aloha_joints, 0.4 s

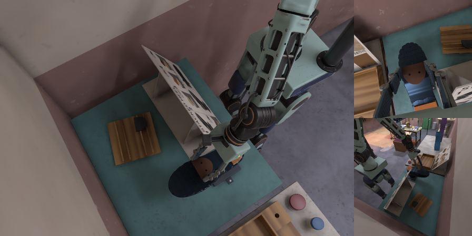R joints -23 21 15 118 -53 27 -101, 503 247 248, 49 1 -87, 2 -100 0, 64. Torso joints 447. Base. Camera 651 408 1130, -16 -36 -92, -88 47 -3
[-0.404, 0.359, 0.260, 2.054, -0.918, 0.478, -1.757, 0.47, 0.447, 0.000, 0.000, 0.000]

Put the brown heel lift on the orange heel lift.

[-0.488, 0.283, 0.260, 2.228, -0.997, 0.427, -1.608, 0.39, 0.447, 0.000, 0.000, 0.000]
